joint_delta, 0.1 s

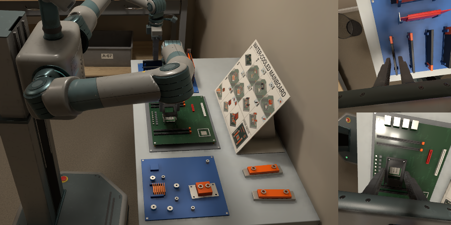R joints 109 16 -103 115 -76 76 -1, 473 3 928, 0 -1 -100, 99 11 0, 57. L joints 114 82 -107 132 97 -93 56, 403 425 923, 0 0 -100, 10 -99 0, 23. Torso joints 618. Base. Camera 444 -1229 1863, 2 79 -61, 100 0 4

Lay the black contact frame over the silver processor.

R496502497504492494503494 B500500500
